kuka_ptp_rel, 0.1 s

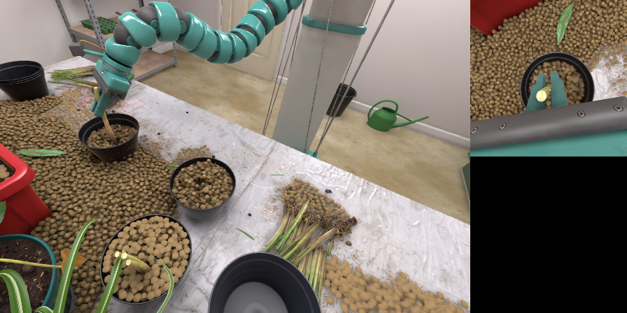R joints 54 19 -18 16 -25 -29 -3, 740 -600 174, 47 -36 -81, -56 -83 5, 9. Torso joints 613. Camera 1115 -118 546, -68 -15 -72, -30 95 9

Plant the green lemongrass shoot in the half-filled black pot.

GRIP(8.8)
